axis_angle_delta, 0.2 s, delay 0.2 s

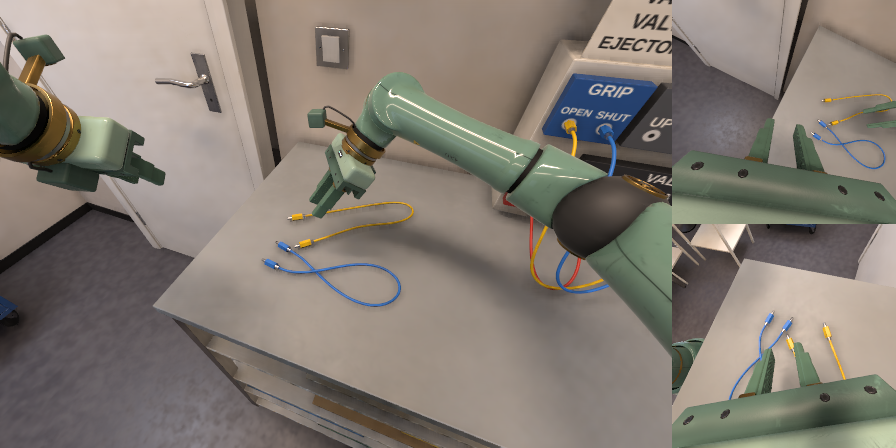R 569 33 940, -12 56 -82, 98 19 -1, 28. L 504 270 1054, 58 -6 -82, -10 -99 0, 28. Base. Head 0 46. Camera 184 0 1287, 69 0 -72, 0 -100 0

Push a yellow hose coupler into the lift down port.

right position: 0.4 2.1 -5.8; rotation: 0.01 -0.06 1.00 7.7
left position: 0.0 0.0 0.0; rotation: -0.34 -0.46 -0.82 0.1
base: 0.0 0.0 0.0
head: 0.0 -0.1
